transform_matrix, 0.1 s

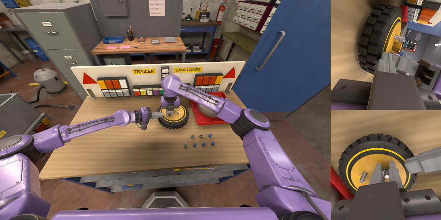R 541 -32 73, 0 0 -100, -2 100 0, 16. L 542 24 67, 38 -85 -36, 15 -33 93, 0. Base. Head -1 48. Camera 127 -1 570, 67 -1 -74, -1 -100 0
right matrix: -1.000 -0.022 0.000 0.541 -0.022 1.000 0.001 -0.032 0.000 0.001 -1.000 0.073; gripper: 0.016
left matrix: 0.914 0.147 0.377 0.542 0.405 -0.332 -0.852 0.024 0.000 0.932 -0.363 0.067; gripper: 0.000
base: 0.000 0.000 0.000
head: -0.014 0.839

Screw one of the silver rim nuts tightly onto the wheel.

right matrix: -0.827 0.562 0.001 0.543 0.562 0.827 0.000 -0.027 0.000 0.001 -1.000 0.073; gripper: 0.000
left matrix: 0.916 0.154 0.370 0.542 0.401 -0.344 -0.849 0.024 -0.003 0.926 -0.377 0.061
